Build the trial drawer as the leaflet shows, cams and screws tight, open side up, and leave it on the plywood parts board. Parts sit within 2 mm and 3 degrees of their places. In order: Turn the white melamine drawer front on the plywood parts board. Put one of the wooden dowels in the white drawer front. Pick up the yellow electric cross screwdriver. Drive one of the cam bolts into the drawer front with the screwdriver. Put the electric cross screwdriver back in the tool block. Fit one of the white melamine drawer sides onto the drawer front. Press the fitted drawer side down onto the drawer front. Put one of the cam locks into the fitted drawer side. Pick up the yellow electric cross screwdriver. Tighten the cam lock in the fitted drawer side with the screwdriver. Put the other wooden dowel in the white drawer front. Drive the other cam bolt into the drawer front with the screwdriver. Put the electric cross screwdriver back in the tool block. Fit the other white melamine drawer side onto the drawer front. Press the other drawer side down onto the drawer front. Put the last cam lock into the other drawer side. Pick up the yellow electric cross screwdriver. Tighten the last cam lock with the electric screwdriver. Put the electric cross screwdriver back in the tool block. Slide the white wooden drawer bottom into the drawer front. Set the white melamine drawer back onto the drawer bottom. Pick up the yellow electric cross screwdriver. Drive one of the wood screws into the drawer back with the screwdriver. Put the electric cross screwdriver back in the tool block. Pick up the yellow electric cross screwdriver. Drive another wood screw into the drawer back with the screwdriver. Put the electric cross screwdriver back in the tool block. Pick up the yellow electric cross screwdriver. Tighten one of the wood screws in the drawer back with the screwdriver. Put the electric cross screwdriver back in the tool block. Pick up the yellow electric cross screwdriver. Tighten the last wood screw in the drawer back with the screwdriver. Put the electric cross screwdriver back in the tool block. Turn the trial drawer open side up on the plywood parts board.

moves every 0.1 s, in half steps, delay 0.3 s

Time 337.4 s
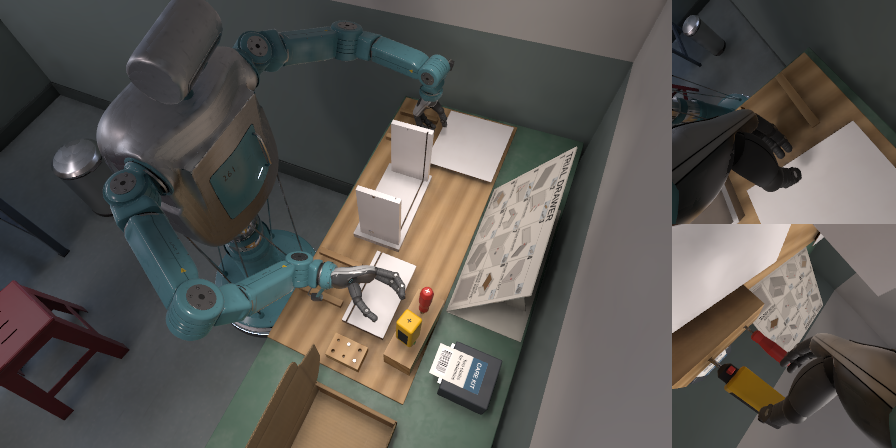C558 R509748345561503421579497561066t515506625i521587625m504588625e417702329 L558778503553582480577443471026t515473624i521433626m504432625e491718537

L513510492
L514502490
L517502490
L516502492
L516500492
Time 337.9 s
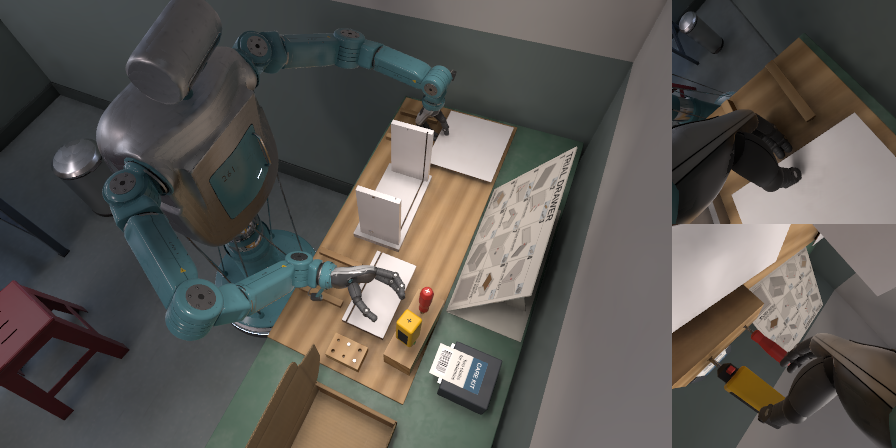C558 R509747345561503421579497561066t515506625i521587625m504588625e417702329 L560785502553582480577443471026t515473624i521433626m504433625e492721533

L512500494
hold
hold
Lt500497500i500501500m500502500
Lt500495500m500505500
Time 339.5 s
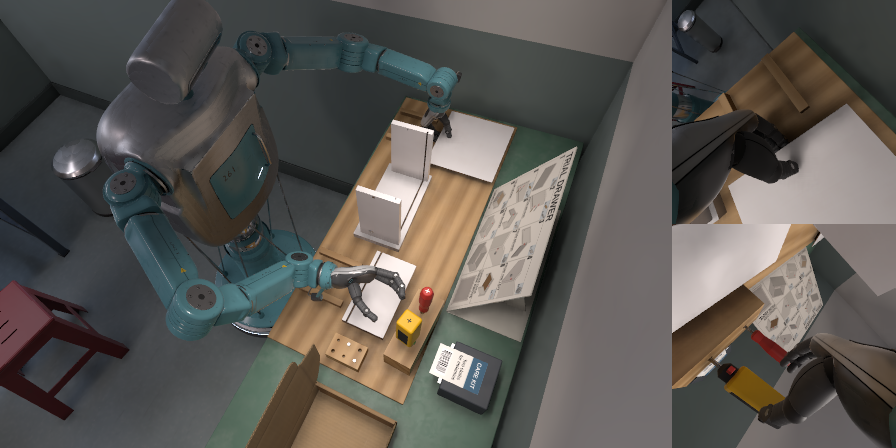C558 R509748345561503421579497561066t515506625i521587625m504588625e417702329 L564785500554582480577443471013t515463625i521433626m504437626e494722529

Li500506498m500504498
hold
L500502500m500504499
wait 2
L499490502500500497500
L496478502498500489500
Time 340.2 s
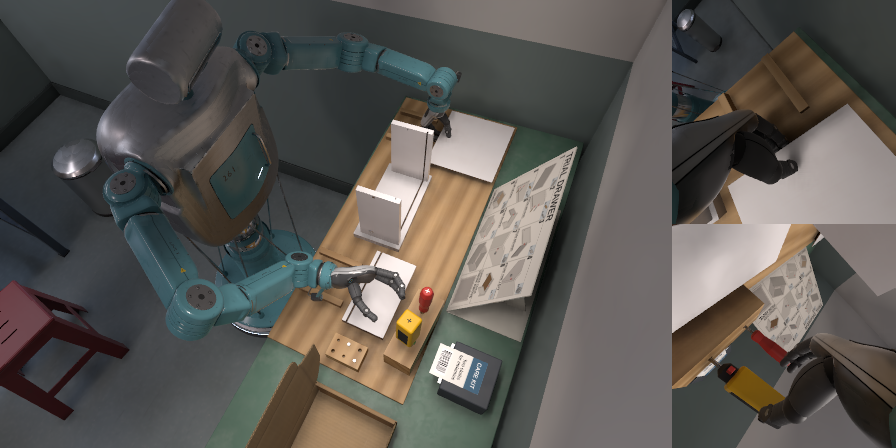C558 R509748345561503421579497561066t515506625i521587625m504588625e417702329 L564785500554582479576442471010t515462624i521436625m504439625e494722529

L493472503493500478500
L493472503489500467500
L493472503486502461500m500503498
L490472503486502458500
L490476503484502457500m500503498
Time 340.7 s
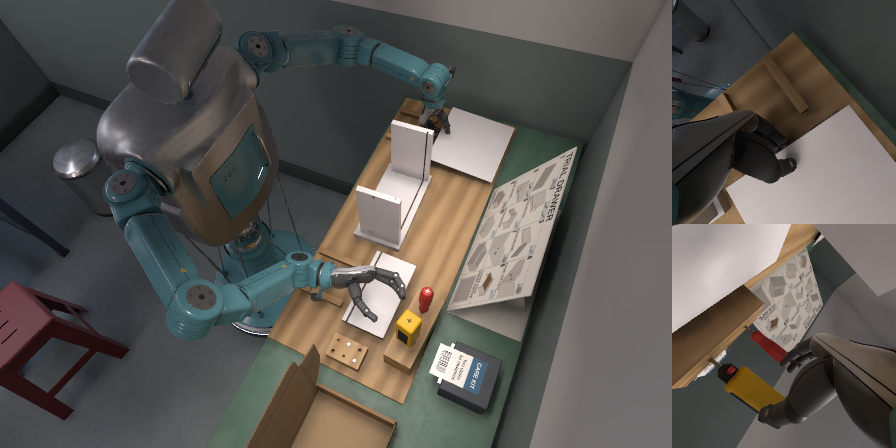C558 R509748345561503421579497561066t515506625i521587625m504588625e417702329 L564781500564574477569433473004t516459623i521439624m504441625e491720535

L493482503483502456500m500503499
L494488501483502456500
L493492500485502460500
L493496500490502476500t500498499i500502500
L497492500496502495500
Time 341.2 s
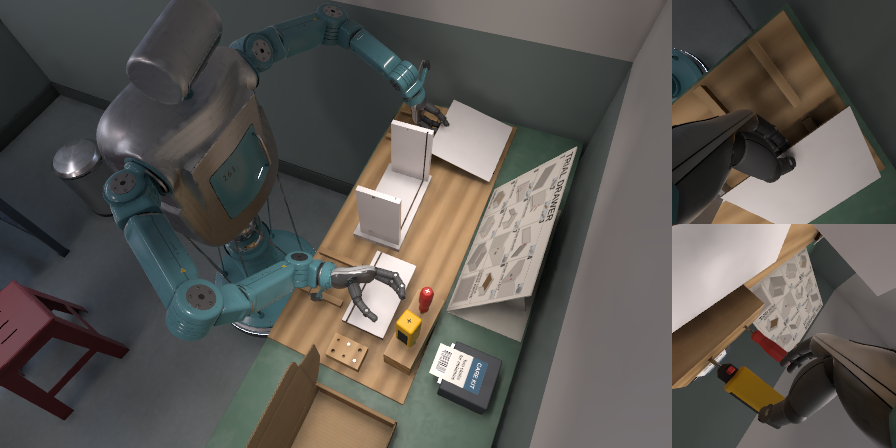C558 R509748345561503421579497561066t515506625i521587625m504588625e417702329 L563773500586539469536408484001t516457622i521441624m504442624e479714552

L504460501509500519500
L507424500519498536500
L505410496522500545500
L503414495522502548500
L506422495524502549500
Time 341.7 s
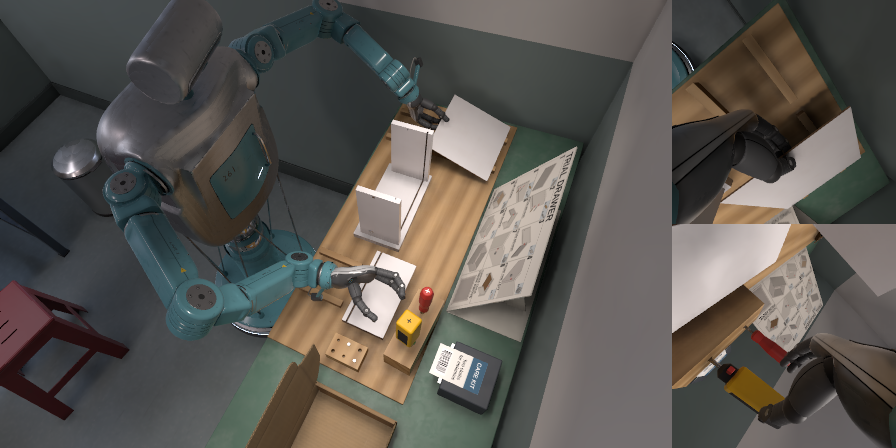C558 R509748345561503421579497561066t515506625i521587625m504588625e417702329 L562767501589534468530406485001t516458622i521442624m504442624e476710556

L506428495525500547500
L506434492525500547500
L506442492523500546500e566462404
L506456492521502542500i500502499e553442415
L505468493519502538500e541426426
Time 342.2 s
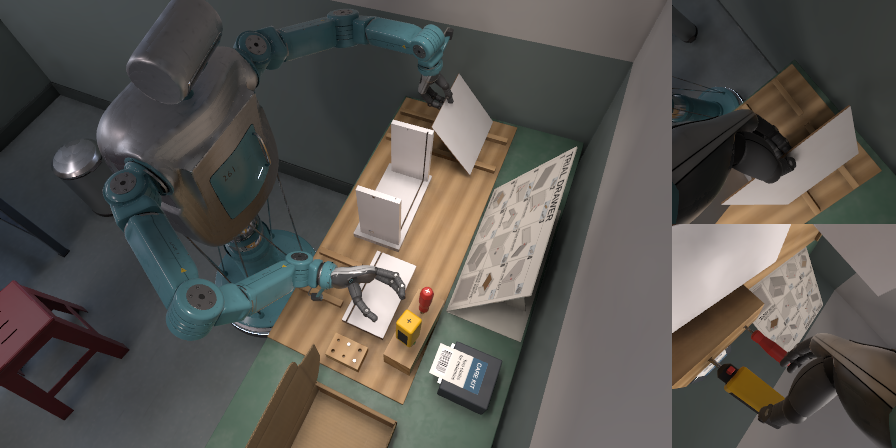C558 R509748345561503421580497561066t515506625i521587625m504588625e417702329 L563747500565573479565432467001t516458622i521442624m504442624e490711542

L503474495517500534500e531418426
L504478498516498529500t499497500e524426421
L506480499514498522500e513446423
L504488501e508474454
Lt500496499e502492487
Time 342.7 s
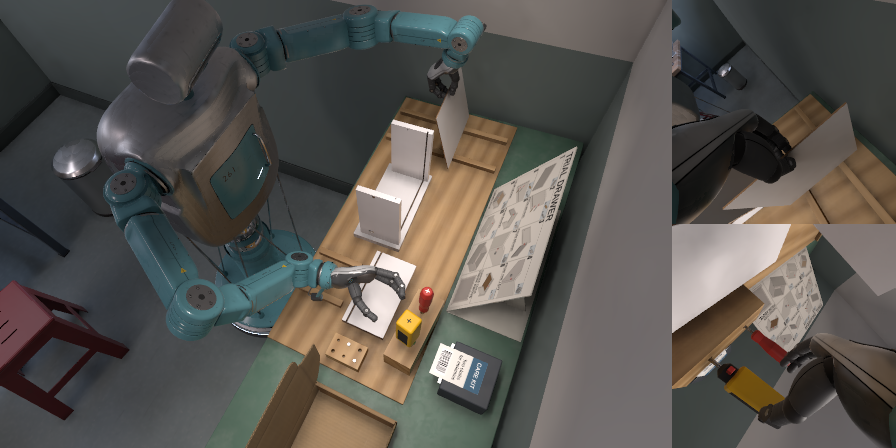C558 R509747345561503421580497561066t515506625i521587625m504588625e417702329 L563739499534594493584466458001t516458622i521442623m504443624e503695520

Li499503500
hold
L500502500m500502500
L500508500t500497499i500502499
L500512500
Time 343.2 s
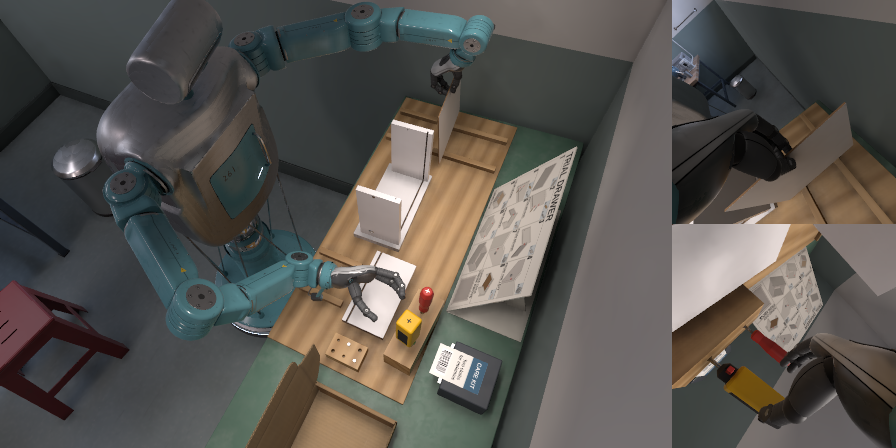C558 R509747345561503421579497561066t515506625i521587625m504588625e417702329 L563737500528596498586474457000t515458623i521442624m504443624e505688510

L501514498t500497499
L503516500i500501500
L504518498m500501500
L503516500t500497499
hold
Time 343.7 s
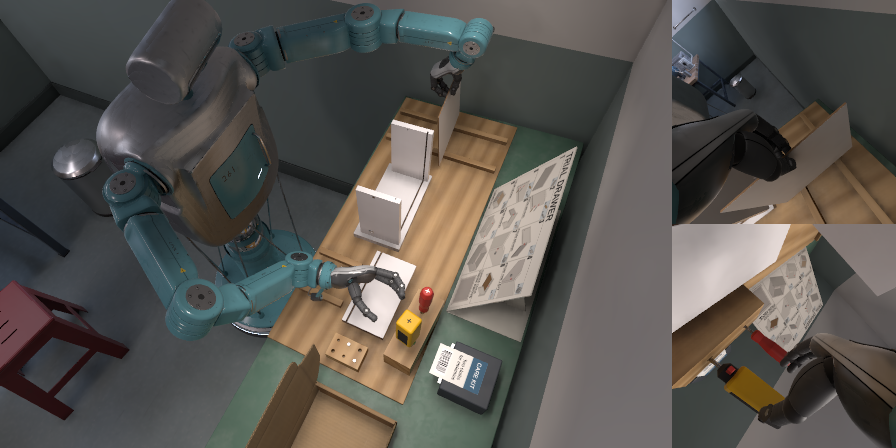C558 R509747345561503421579497561066t515506625i521587625m504588625e417702329 L564739499528596498586474457000t515458623i521443624m504443624e505689510

hold
Lt500498499
hold
Lt501490496i500506498m501503499
Lt503474488i499516493m501508496
Lt506461476i499525486m501513493
Lt506461475i499526486m500514493
Li500526485
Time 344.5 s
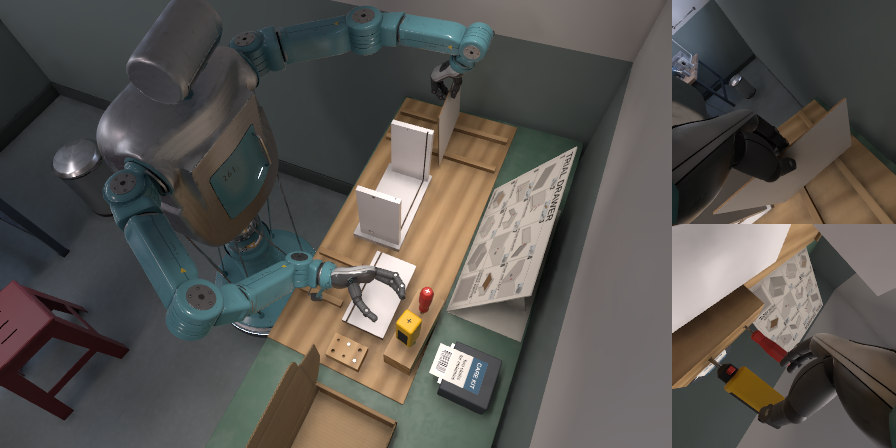C558 R509748345561503421579497561066t515506625i521587625m504588625e417702329 L564741499528596498586474457000t515458623i521443624m504443625e505690509

Lm501514493
hold
hold
hold
L500496500
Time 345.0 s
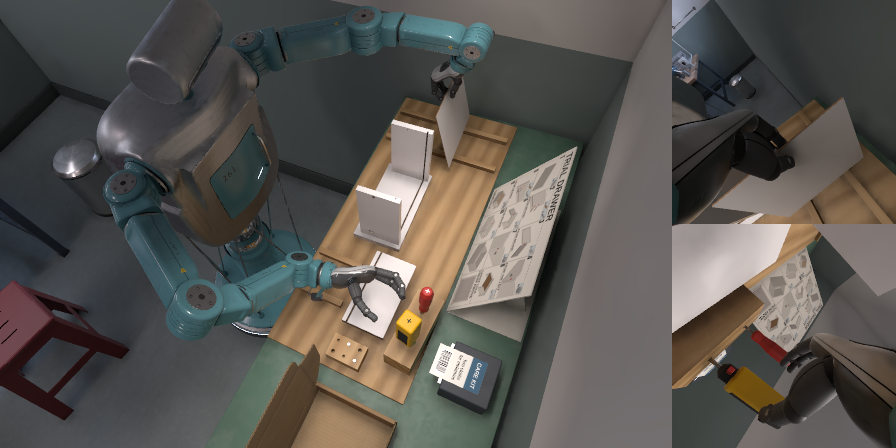C558 R509748345561503421579497561066t515506625i521587625m504588625e417702329 L564742499528596498586474457000t515455622i520444624m502444624e505690509

hold
hold
hold
Lt501487494i500518491m500515490
Lt502486493i499520489m500517489
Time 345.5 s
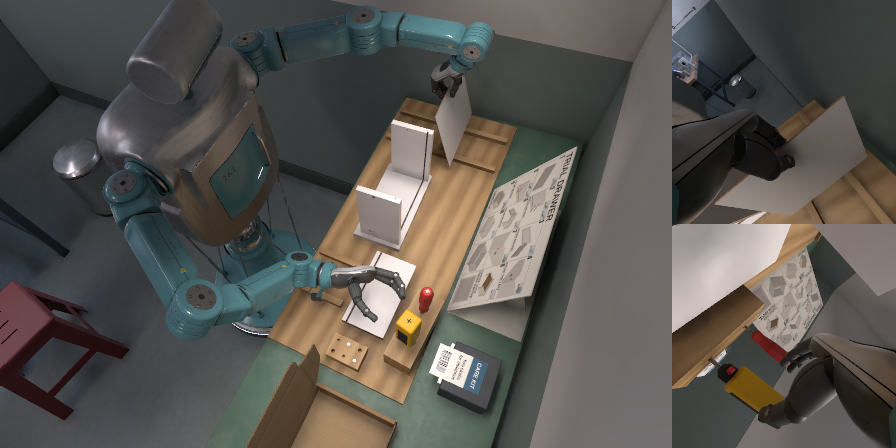C558 R509748345561503421579497561066t515506625i521587625m504588625e417702329 L564741499528596498586474457000t515455622i520444624m505444625e505690509

Lt502485493m499516489
Lt503481491i500516491m498513491
Lt503479491i498513493m501509494
Lt501479491i497514492m503508494
hold
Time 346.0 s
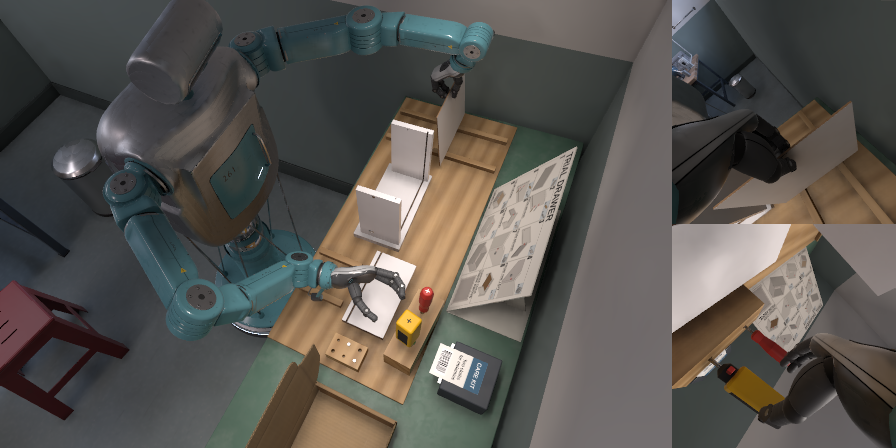C558 R509748345561503421579497561066t515506625i521587625m504588625e417702329 L564741499528596498586474457000t514461624i522450621m504449621e505690509

hold
hold
L488470503503508500500e493476527
L475444507503516500500e487456550
L471446509504526498500e487458552
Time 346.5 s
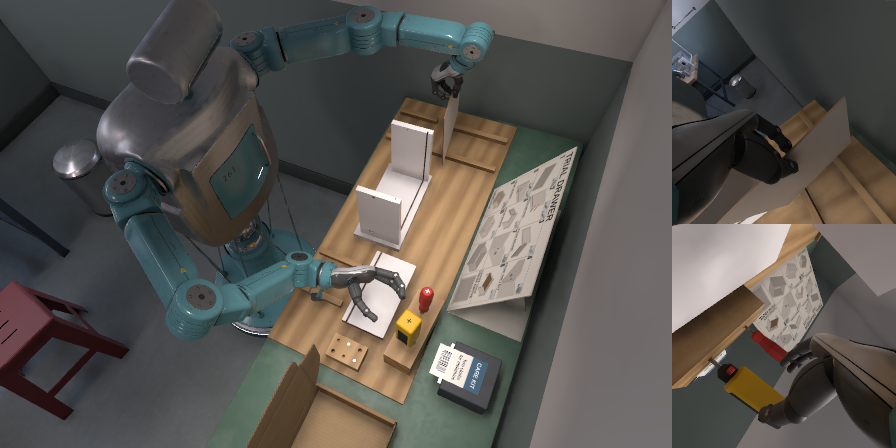C558 R509748345561503421579497561066t515506625i521587625m504588625e417702329 L564741499528596498586474457000t516463624i523451621m503452619e505690509

L479462505505532496500e485460541
L486472500507536497500e486460530
Re498500499 L488476496506538499500e485462521
L487480498506538499500e485466521
L488480499507538497500
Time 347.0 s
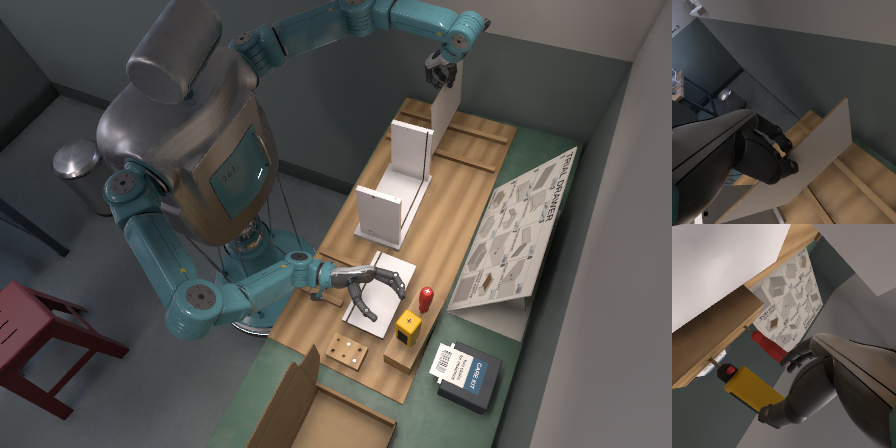C558 R509747345561503421579497561066t515506625i521587625m504588625e417702329 L559731501529596496577474441000t515463624i523451621m503452619e502681519

L488478499507538497500
L490478497507538497500
L490478497507538497500
L490480497507538497500
L490478497507536497500
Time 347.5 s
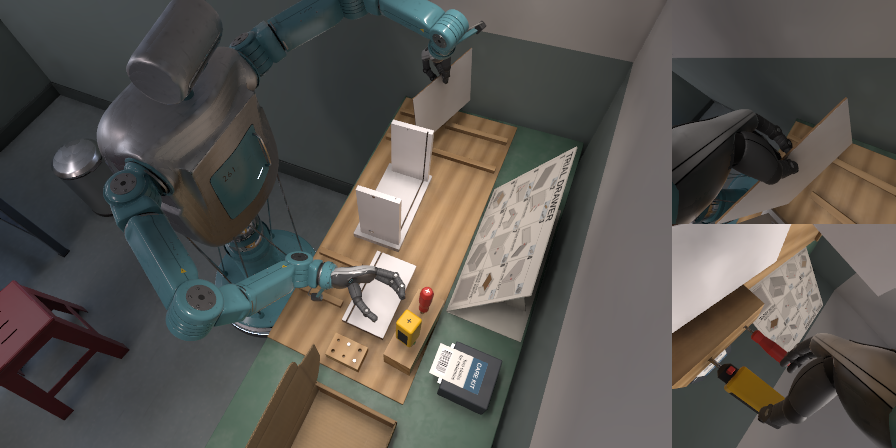C558 R509748345561503421579497561066t515506625i521587625m504588625e417703329 L556726500529595491551477417000t515463624i523451621m503452619e499674525

L489474495507536497500
L490466493510536500500
L494460491512536501500
L497456488515536503500
L498452486517536504500
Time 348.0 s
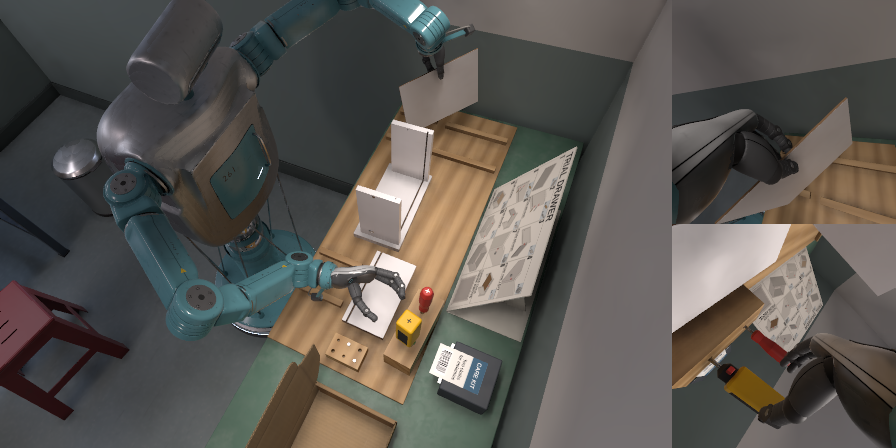C558 R509748345561503421579497561066t515506625i521587625m504588625e417703329 L553720499527595487519482403000t515463624i523451621m503452619e495672531

L497448483517536504500
L497448483515534506500e491466489
L497446483517534504500e487458488
L498446486515534503500e485460490
L496448485517534504500
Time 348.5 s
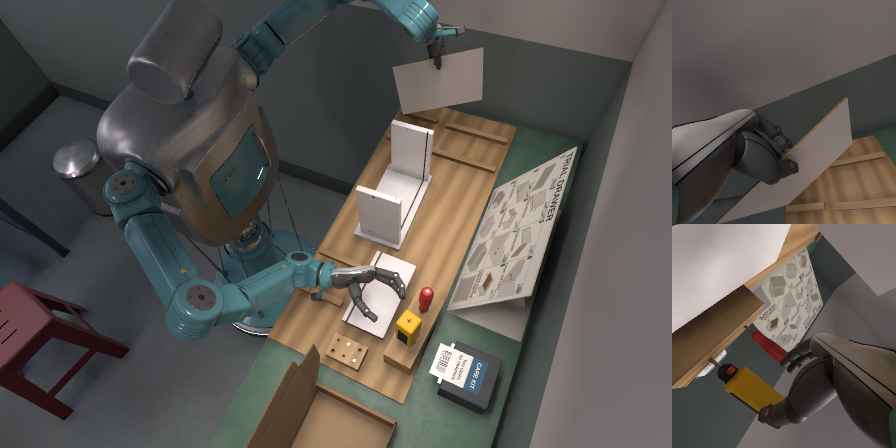C558 R509748345561503421579497561066t515506625i521587625m504588625e417703329 L552708496521597492485495401000t515463624i523451621m503452619e494667531

L497448483517534504500
L497448483517534504500
L497448483517534504500
L496450482514536505500
L495454479514536505500
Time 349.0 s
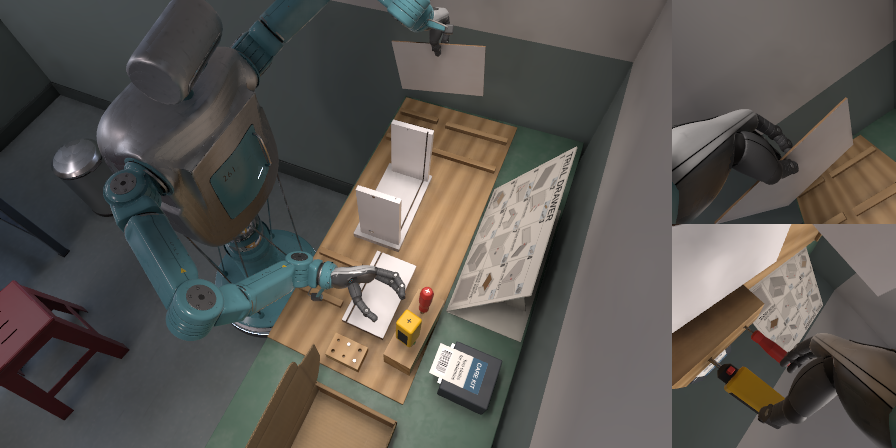C558 R509748345561503421579497561066t515506625i521587625m504588625e417703329 L551694492515599501455508411000t515463624i523451621m503452619e491657528

L493464473511536505500
L490474463507536507500
L487484456501538508500
L485492452497538510500
L483498448496536512500
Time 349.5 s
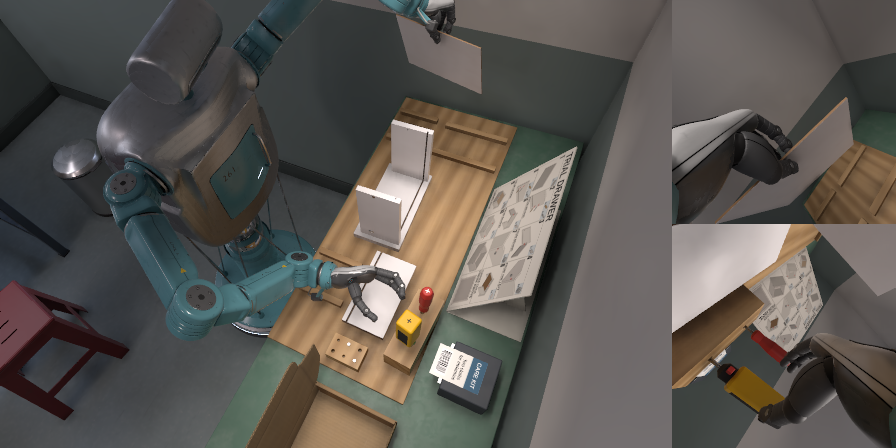C558 R509748345561503421579497561066t515506625i521587625m504588625e417702329 L550682487512599510428516432000t515463624i523451620m503452619e488653526

L482500446496536512500
L483498444496536512500
L484498447496536512500e501494488
L484500447496536509500
L484500447496538509500
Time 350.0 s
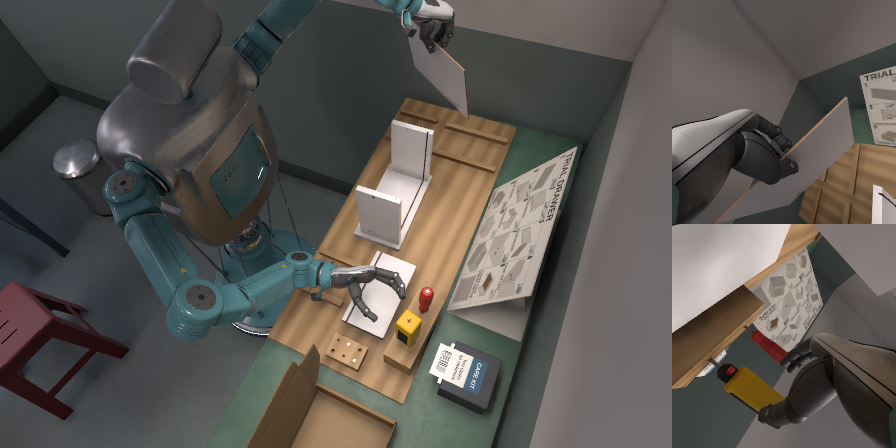C558 R509748345561503421579497561066t515506625i521587625m504588625e417702329 L545680473505600506408507460000t515463624i523451620m503452619e488652525

L484500447496538512500
L485498445496536512500
L485500445496536512500
L482500446495536511500
L484500447495536511500
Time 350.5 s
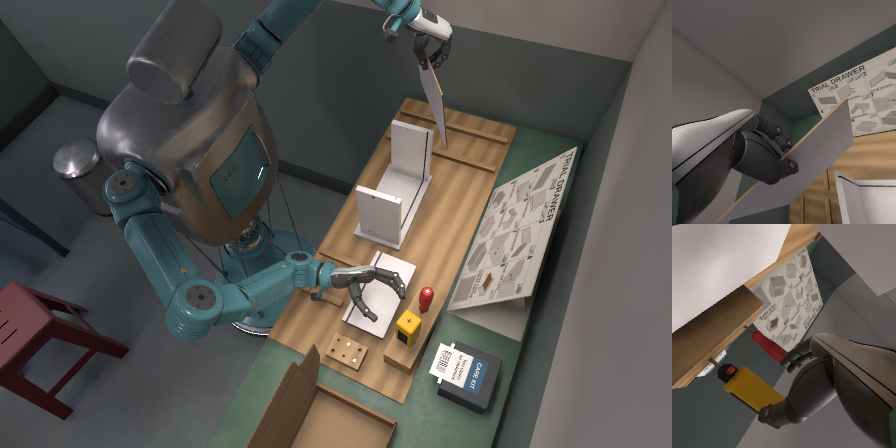C558 R509748345561503421579497561066t515506625i521587625m504588625e417702329 L541680459496600502400497494000t515463624i523451620m503452619e490651521

L484498447496536512500
L485500445496538512500
L483500444495538511500
L487504446495536511500
L492510453496532509500
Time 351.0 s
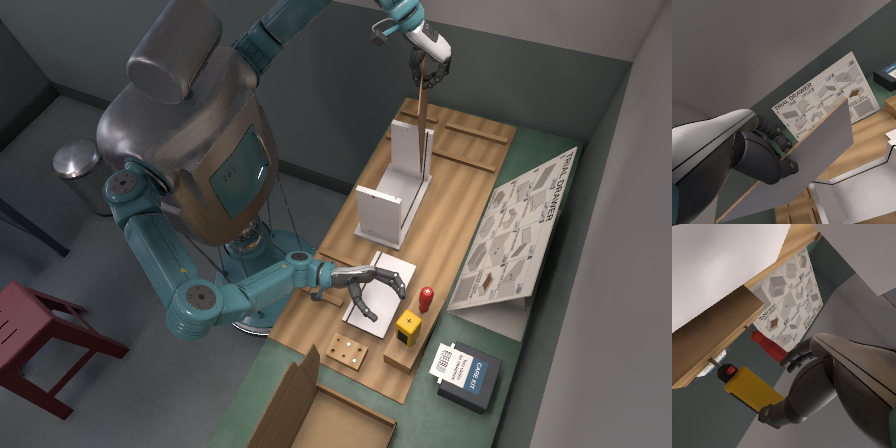C558 R509748345561503421579497561066t515506625i521587625m504588625e417702329 L536680444486599502405486527000t515463624i523451620m503452619e493652514

L500520466494522508500
L508526481494512505500
L508518496
L503506500
hold
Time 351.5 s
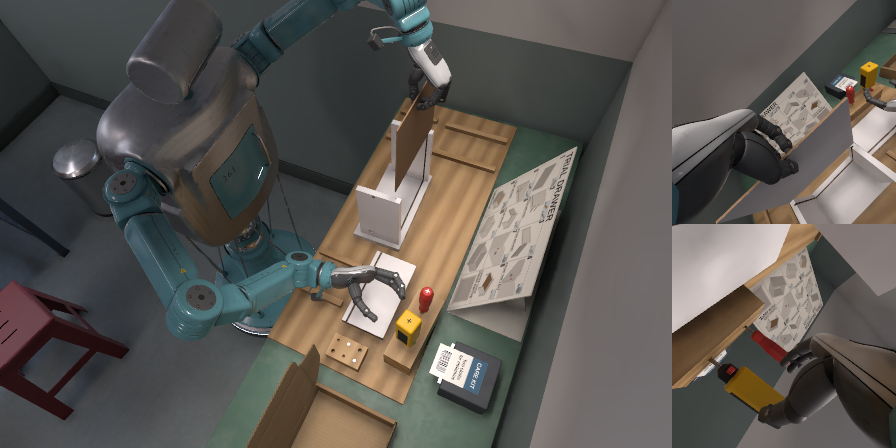C558 R509748345561503421579497561066t515506625i521587625m504588625e417702329 L533682431478597503419480555000t515464624i523451620m503452619e496656505

hold
L498504503500496500500
L494508508500492500500
L490510510501490498500
L491510509504490498500
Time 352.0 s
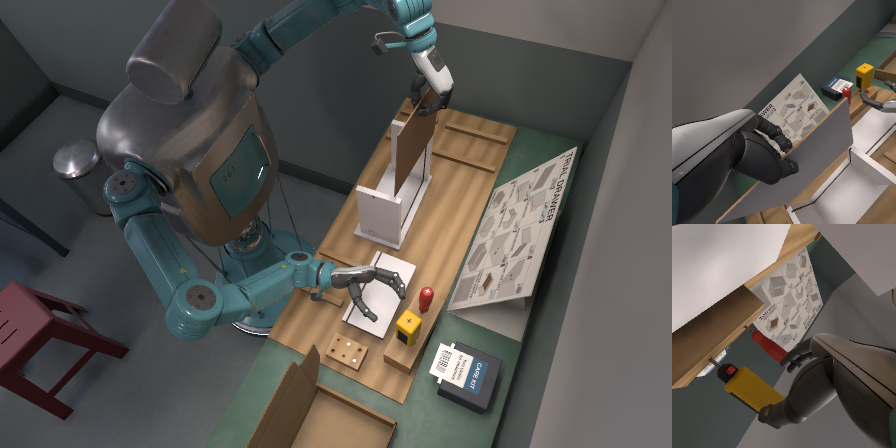C558 R509748345561503421579497561066t515506625i521587625m504588625e417702329 L534684430477597502420480557000t515464624i523451620m503452619e497657505

L495508504
L497506500
L499506502
L499504502
L497502500
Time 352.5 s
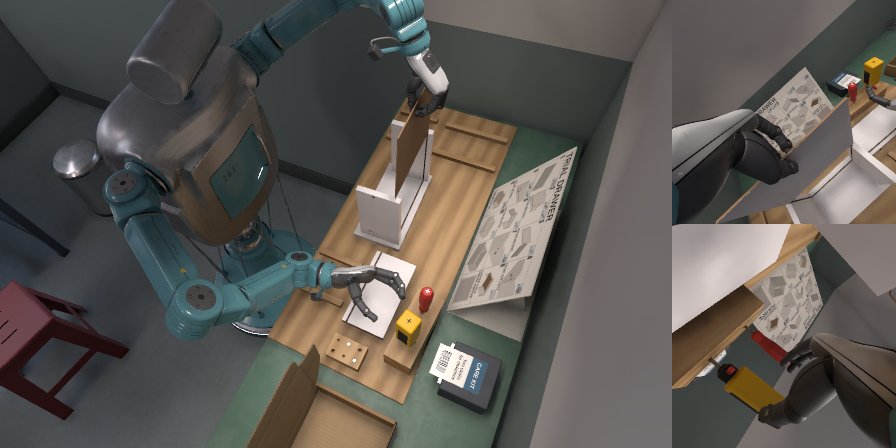C558 R509748345561503421579497561066t515506625i521587625m504588625e417702329 L532687432478597502416480551000t515463624i523451620m503452619e497657508

L497500500
L499500502
L502500501
L503502500
hold
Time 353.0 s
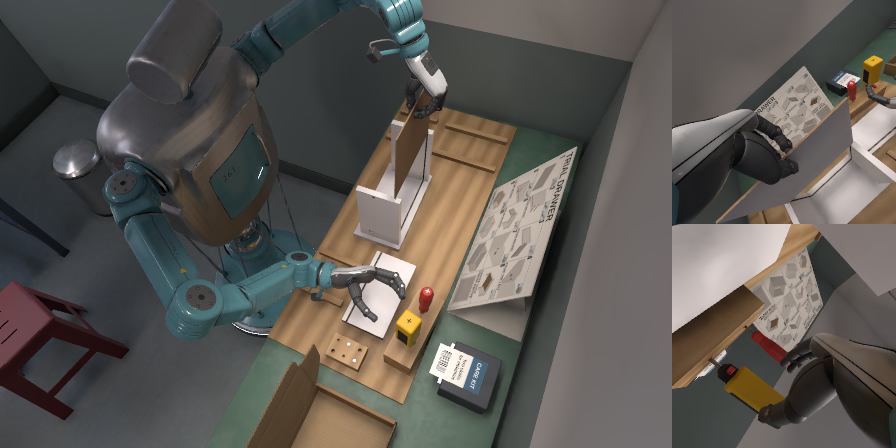C558 R509748345561503421579497561066t515506625i521587625m504588625e417702329 L532688432478597502416480551000t515464624i523451620m503452619e497658509

L502502501
L502502504500498500500
L502502504
L500502503
hold
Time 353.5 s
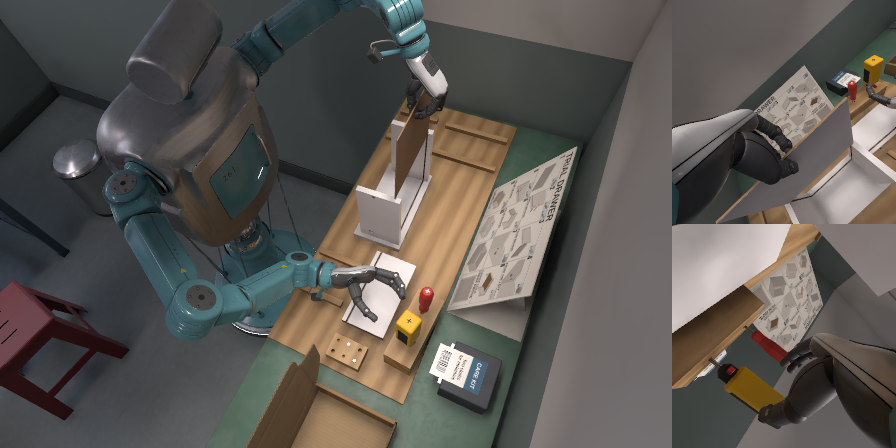C558 R509748345561503421579497561066t515506625i521587625m504588625e417702329 L532689432478597502416480551000t515464624i523451620m503452619e497658509

L499502502500502500500
L499502502
L499502502
L500502500
hold
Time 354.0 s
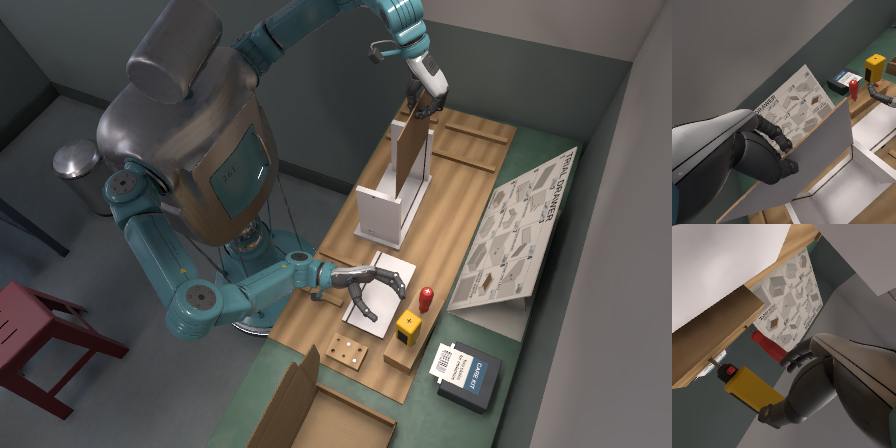C558 R509748345561503421579497561066t515506625i521587625m504588625e417702329 L532689433478597502416480550000t515464624i523451620m503452619e497658510

L501502498
hold
L498502499
L498504499
L500504497
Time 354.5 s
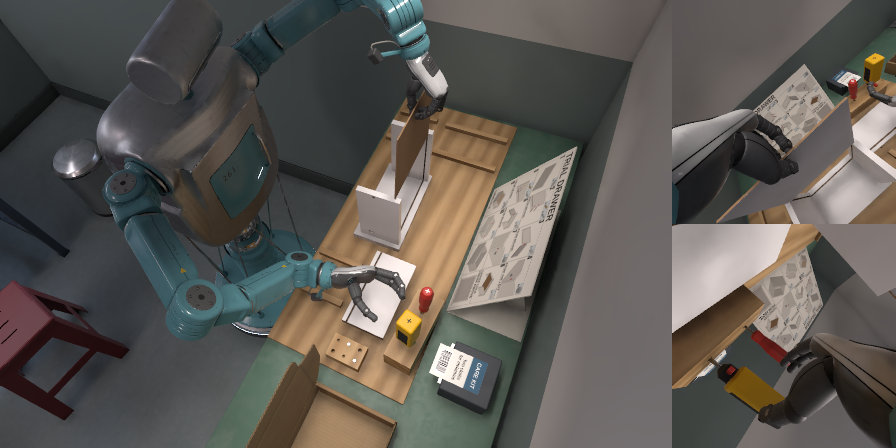C558 R509748345561503421579497561066t515506625i521587625m504588625e417702329 L532690433478597502416480551000t515464624i523451620m503452619e497659510

L498504496503500500500
hold
hold
L500500500
hold
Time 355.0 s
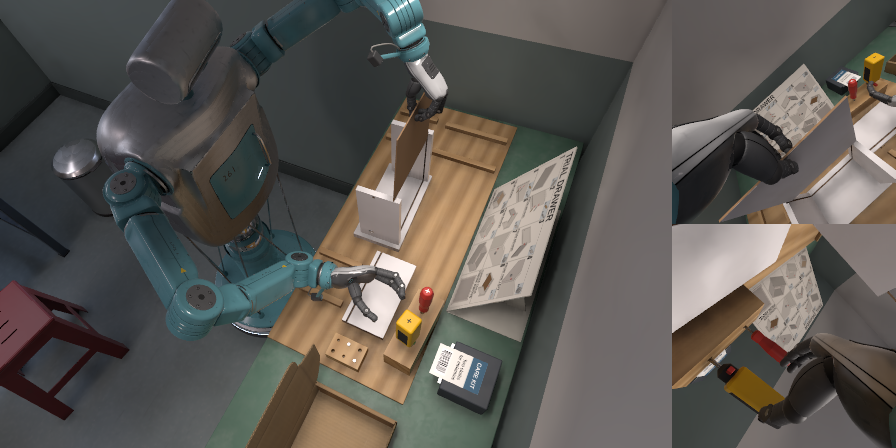C558 R509748345561503421579497561066t515506625i521587625m504588625e417702329 L532691433478597503416480551000t515464624i523452620m503452619e497659509

hold
hold
L500492500
L500484500
L498480499498500499500
L498480499
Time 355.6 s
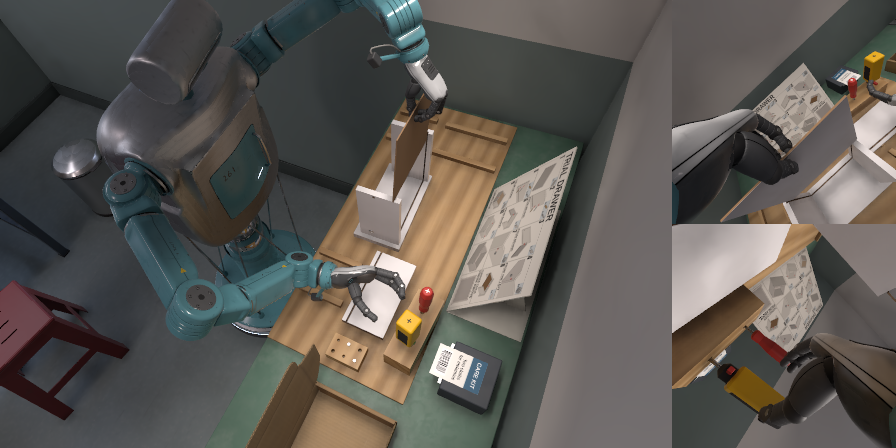C558 R509748345561503421579497561066t515506625i521587625m504588625e417702329 L532691432478597503416479551000t515464624i523452620m503452619e497659509

L504482498
L508486496499500502500
L509492494
L510496497
L506498499
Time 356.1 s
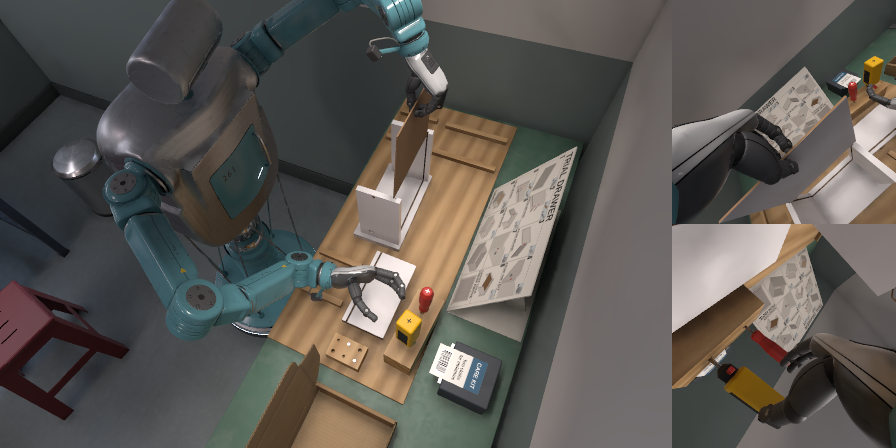C558 R509747345561503421579497561066t515506625i521587625m504588625e417702329 L532686432478598502416480551000t516464624i523451620m503452619e497657508

L503498500
hold
hold
L494502501501500498500
L492504501504500498500
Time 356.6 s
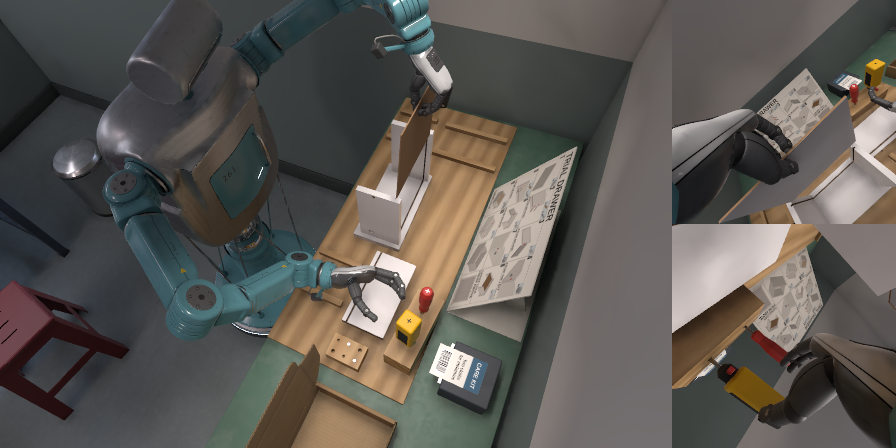C558 R509748345561503421579497561066t515506625i521587625m504588625e417702329 L534685431478597502416480551000t516464624i523451620m503452619e497657506

L493506503505500496500
L493506503505500496500
L496506502
L497506500
L497506500
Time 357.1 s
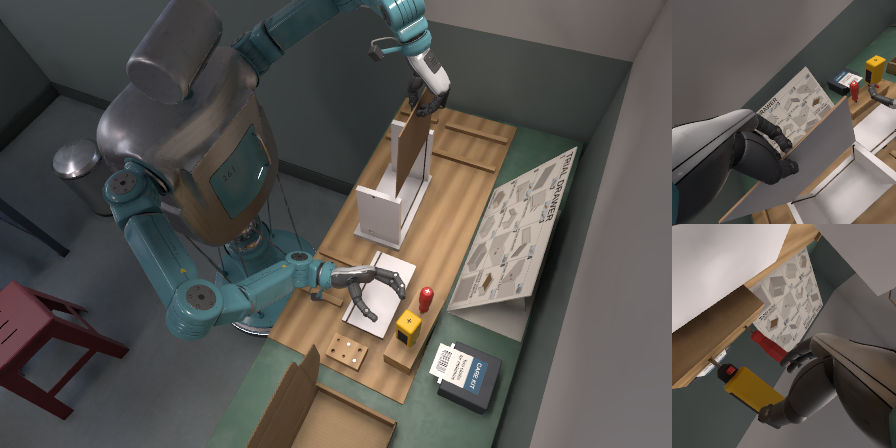C558 R509748345561503421579497561066t515506625i521587625m504588625e417702329 L533686432479598504416480550000t516464624i523451620m503452619e497657507

L496504502
hold
L499500502
hold
L501502498
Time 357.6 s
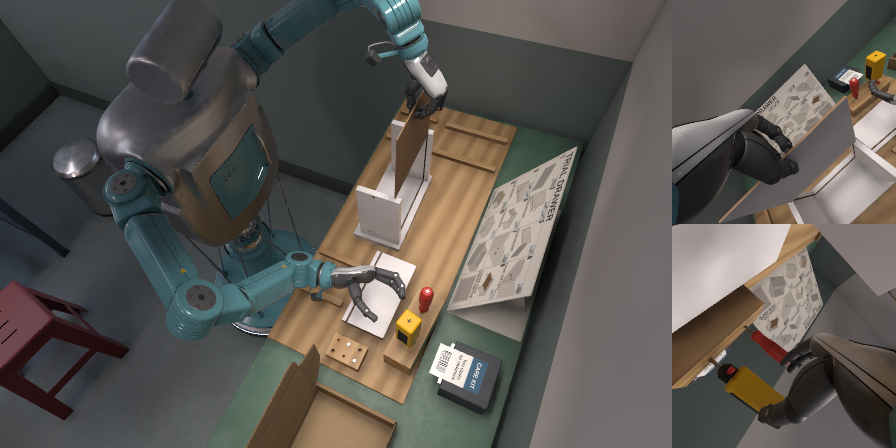C558 R509748345561503421579497561066t515506625i521587625m504588625e417702329 L532688432480598506416480550000t516464624i523451620m503452618e497657507

hold
L503502500
L503500502500498500500
L502502504
L502502504
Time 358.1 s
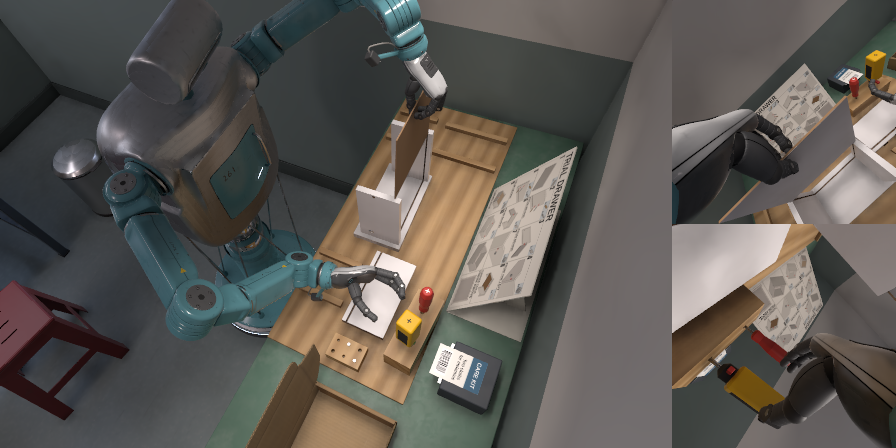C558 R509748345561503421579497561066t515506625i521587625m504588625e417702329 L532688432480598505416480550000t516464624i523451620m503452618e497657508

L500502503
L499502502
L499502502
L499502502501502498500
L499502502
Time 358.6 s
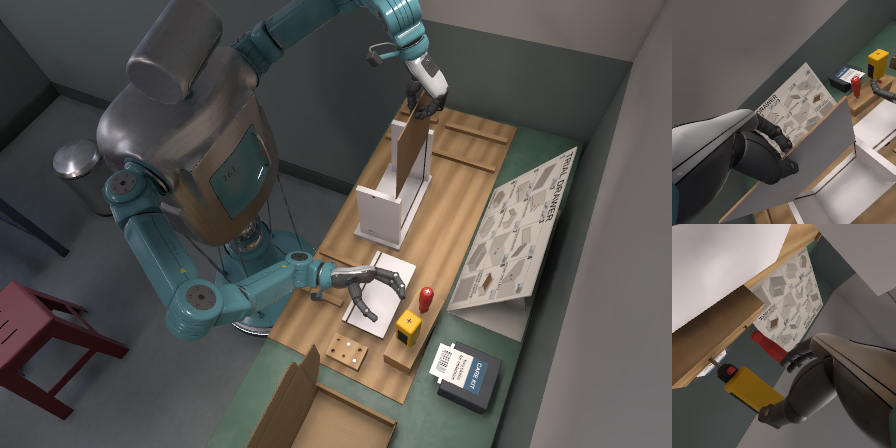C558 R509748345561503421579497561066t515506625i521587625m504588625e417702329 L533689433480598505415480549000t516464624i523451620m503452618e497658508

hold
L500502500
L501502498500498500500
hold
L500502500
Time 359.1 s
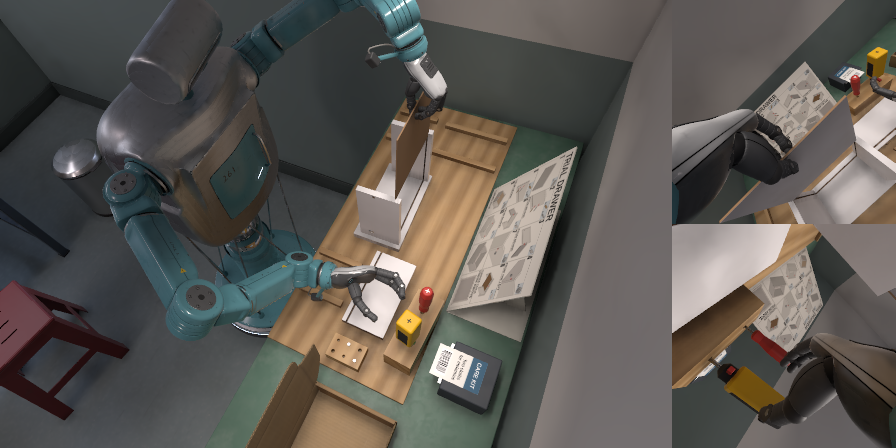C558 R509748345561503421579497561066t515506625i521587625m504588625e417702329 L532690433481598506416480550000t516464624i523452620m503452619e497658509

L498504499
L497504498
L498504496
hold
L500500497
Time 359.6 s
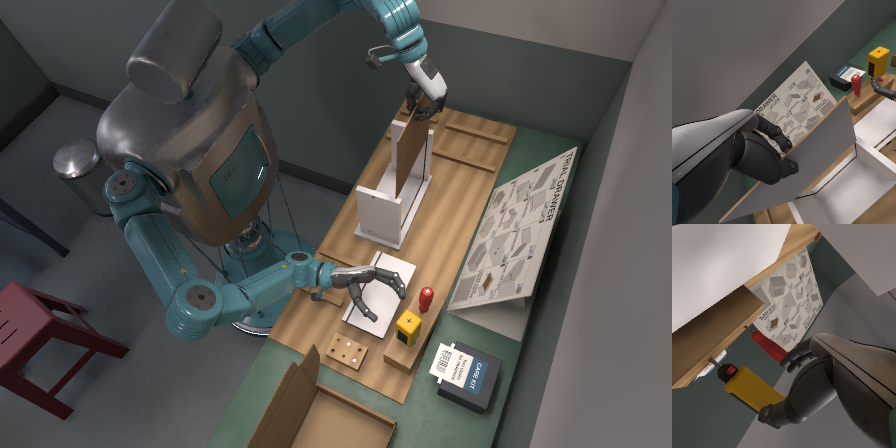C558 R509748345561503421579497561066t515506625i521587625m504588625e417702329 L532690433481598506415480549000t516464624i523452620m503452619e497658509

hold
hold
hold
hold
L500500500
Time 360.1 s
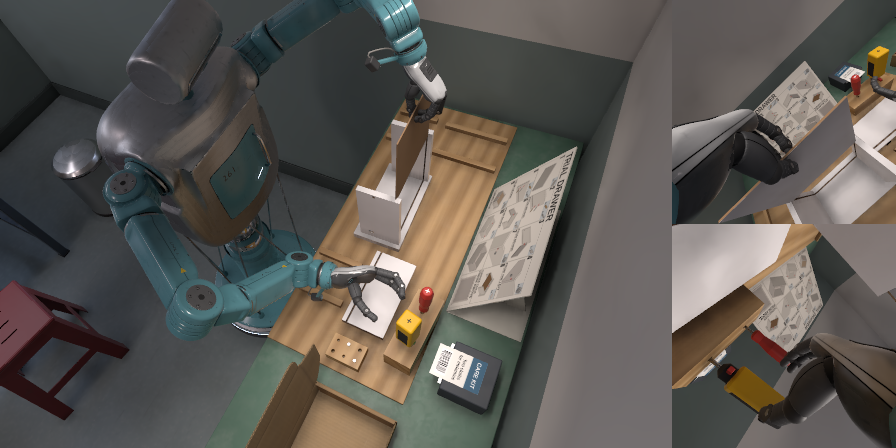C558 R509748345561503421579497561066t515506625i521587625m504588625e417702329 L532691432481598506415480549000t516464624i523452620m503452618e497658508

L498510499503500500500
L496522495
L496534495503500500500e502504501
L500542497
L500552500
